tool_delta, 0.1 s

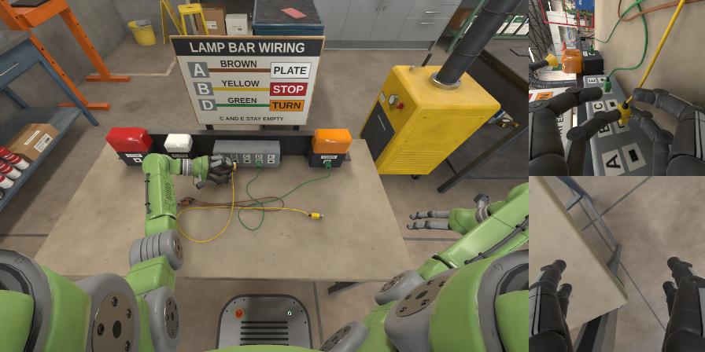R 511 592 209, -2 99 11, 84 8 -54, 126, tips 18 -74 147, 18 74 147, -18 74 147, -18 -74 147. L -119 620 472, 92 34 20, -33 94 -10, 32, tips 18 24 130, 18 -24 130, -18 -1 139, -18 23 148. Base. Head 0 54. Camera 1500, 0 81 58, 100 0 0

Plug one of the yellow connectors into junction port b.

R500500500 L496500504500499500499t500500501i500500500m500513492r500485496 E500500
